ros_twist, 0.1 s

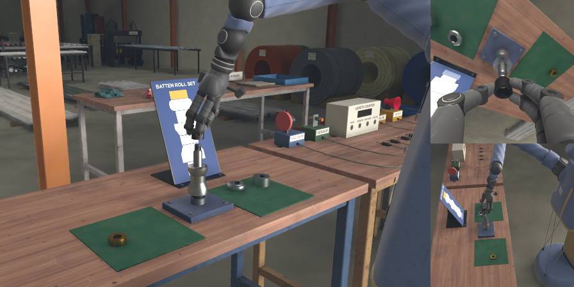R 755 -137 238, 32 12 -94, -27 96 4, 26, tips 0 -25 176, 15 23 178, -15 24 178. Base. Camera -11 777 508, 59 -76 -25, -79 -61 1

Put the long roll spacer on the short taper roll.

twist: {linear: {x: 0.001, y: -0.004, z: -0.062}, angular: {x: 0.02, y: 0.04, z: 0.00}}
gripper: {position: 0.011}
thumb: {thumb_x: 0.000, thumb_y: 0.000, thumb_z: 0.000}
index: {index_x: 0.000, index_y: 0.000, index_z: 0.000}
middle: {middle_x: 0.000, middle_y: 0.000, middle_z: 0.000}
cmd_vel: {linear: {x: 0.000, y: 0.000}, angular: {z: 0.00}}
